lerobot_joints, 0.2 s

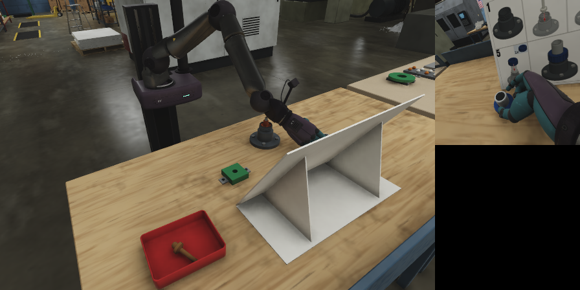R joints -46 60 -33 81 134 33 -53, 677 382 908, 9 78 -62, 99 -12 0, 28, tips 15 17 124, 15 76 125, 6 43 74, -10 41 65, -22 39 60. Torso joints 660. Base. Camera 1182 -214 1374, -76 33 -56, 42 91 -4
{"j1.pos": -45.8, "j2.pos": 60.3, "j3.pos": -33.2, "j4.pos": 80.6, "j5.pos": 133.9, "j6.pos": 32.6, "j7.pos": -53.3, "grip.pos": 29, "thumb_x.pos": 14.9, "thumb_y.pos": 16.9, "thumb_z.pos": 123.8, "index_x.pos": 15.2, "index_y.pos": 76.5, "index_z.pos": 125.2, "middle_x.pos": 6.1, "middle_y.pos": 43.4, "middle_z.pos": 74.3, "ring_x.pos": -9.9, "ring_y.pos": 40.7, "ring_z.pos": 65.5, "little_x.pos": -21.6, "little_y.pos": 38.9, "little_z.pos": 59.6, "t1.pos": 659.8, "forward.pos": 0.0, "left.pos": 0.0, "turn_left.pos": 0.0}

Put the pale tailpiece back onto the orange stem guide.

{"j1.pos": -46.2, "j2.pos": 61.3, "j3.pos": -32.8, "j4.pos": 78.9, "j5.pos": 134.4, "j6.pos": 31.2, "j7.pos": -53.0, "grip.pos": 24, "thumb_x.pos": 14.9, "thumb_y.pos": 20.3, "thumb_z.pos": 123.8, "index_x.pos": 15.2, "index_y.pos": 73.0, "index_z.pos": 125.2, "middle_x.pos": 6.6, "middle_y.pos": 43.6, "middle_z.pos": 74.4, "ring_x.pos": -10.0, "ring_y.pos": 40.8, "ring_z.pos": 64.9, "little_x.pos": -21.5, "little_y.pos": 39.3, "little_z.pos": 59.1, "t1.pos": 659.8, "forward.pos": 0.1, "left.pos": 0.0, "turn_left.pos": 0.0}
